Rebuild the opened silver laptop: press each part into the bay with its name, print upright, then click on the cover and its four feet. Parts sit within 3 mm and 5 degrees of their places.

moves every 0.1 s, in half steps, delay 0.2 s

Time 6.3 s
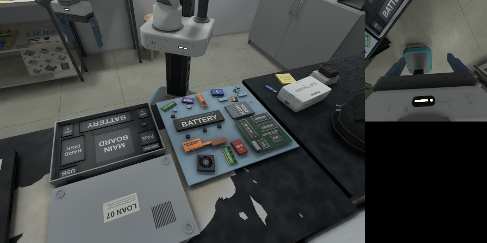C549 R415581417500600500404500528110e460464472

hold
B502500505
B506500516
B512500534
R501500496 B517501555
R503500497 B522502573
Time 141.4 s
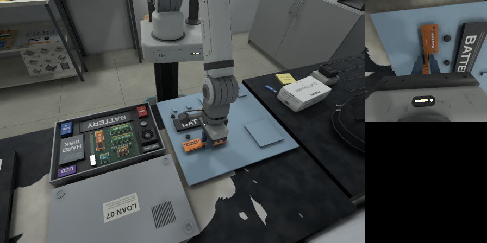C549 R523628340499600500466500594019e508498398

hold
hold
R500498500
hold
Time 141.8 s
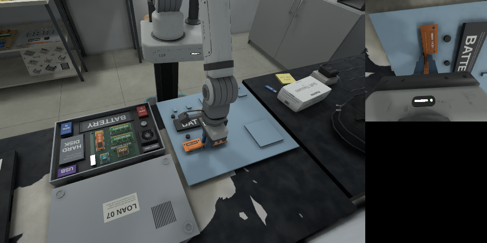C549 R523628340499600500466500594008e508498398

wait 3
R500486500
R496470500
R473462498
R446464496
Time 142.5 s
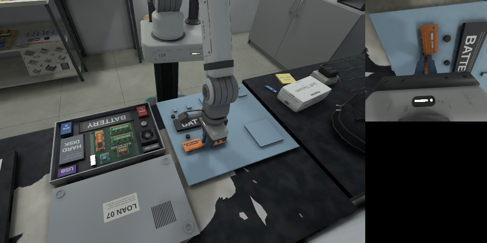C549 R523625340499600500466500594008e507497399

R417476492
R403486491
R395494490
R391496488
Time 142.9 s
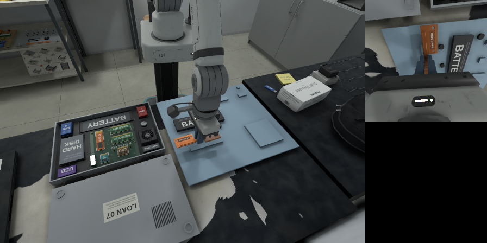C549 R508620339500600500466500594008e499493400

R390500490
R392500491500502500500
R394504491
R398506491
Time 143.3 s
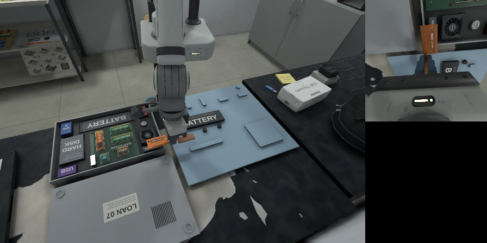C549 R489619337500600500466500594008e486493399

R413514492
R434518494
R459520495
R479518498
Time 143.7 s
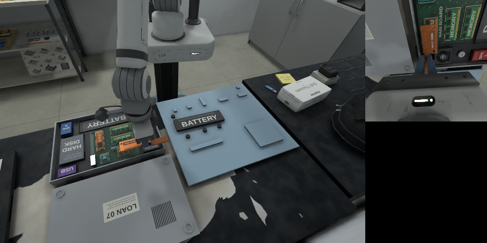C549 R468622335500600500467500594008e476496397

R494512500
hold
hold
hold
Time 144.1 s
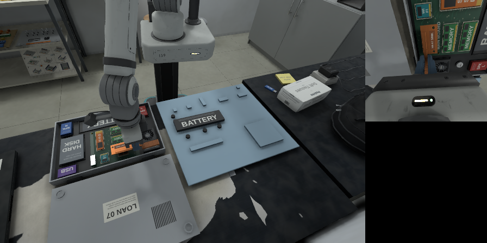C549 R466625335500600500467500594008e475498396

R502506501499500502500
R502512501
R499514502499500502500
R499510502
R499506502
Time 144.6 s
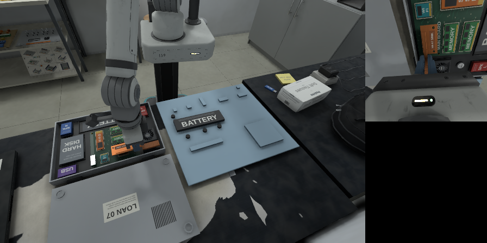C549 R466627335499600500467500594008e475499395

R500506500500500500510
R500504500500500500506
R500502500
hold
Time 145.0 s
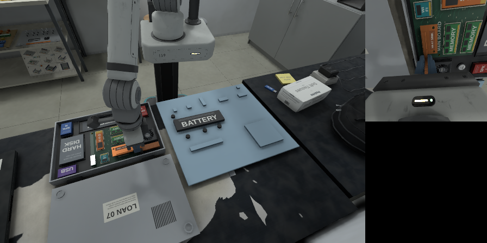C549 R466628335499600500467500594008e475499395

R500498500
R500492500
R494486498501500498500
R463488486
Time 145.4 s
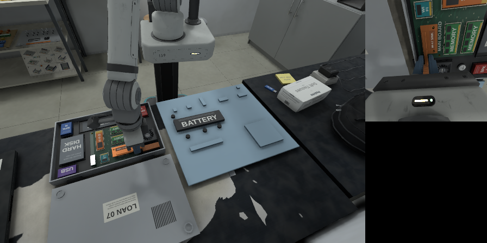C549 R466627335499600500467500594014e475499395

R432494476501500498500
R443500480
R475500493
hold
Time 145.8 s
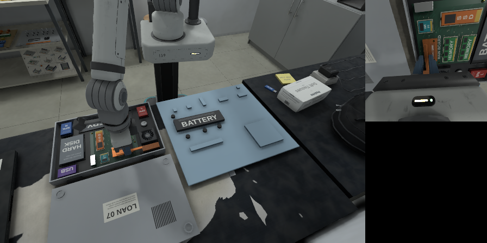C549 R456626331500600500467500594014e470501395

R500500500500500500486
hold
hold
hold
